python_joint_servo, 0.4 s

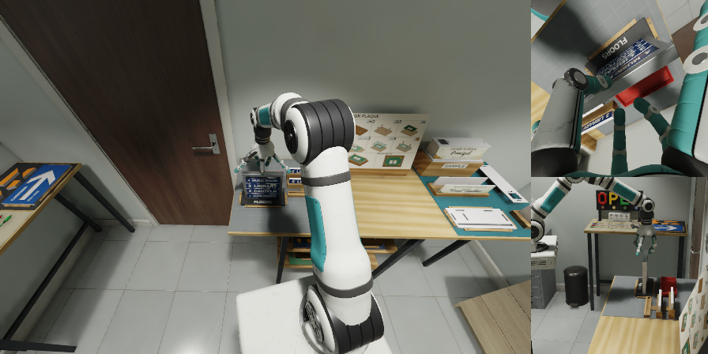R joints -3 33 88 0 58 17, 652 33 234, 0 0 -100, 97 -25 0, 42, tips 0 -29 146, 113 -37 129, 17 24 146, -17 24 146, -113 -37 129. Torso joints 827. Camera 21 169 871, 66 -15 -73, -23 -97 0
arm.servo_j([-0.054, 0.581, 1.542, 0.000, 1.016, 0.304])
arm.gripper.move(0.042)
arm.move_thumb(0.000, -0.029, 0.146)
arm.move_index(0.113, -0.037, 0.129)
arm.move_middle(0.017, 0.024, 0.146)
arm.move_ring(-0.017, 0.024, 0.146)
arm.move_little(-0.113, -0.037, 0.129)
torso.move(0.827)

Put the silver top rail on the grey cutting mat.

arm.servo_j([-0.054, 0.611, 1.554, 0.000, 0.975, 0.304])
arm.gripper.move(0.033)
arm.move_thumb(0.000, -0.025, 0.146)
arm.move_middle(0.015, 0.020, 0.146)
arm.move_ring(-0.014, 0.020, 0.146)
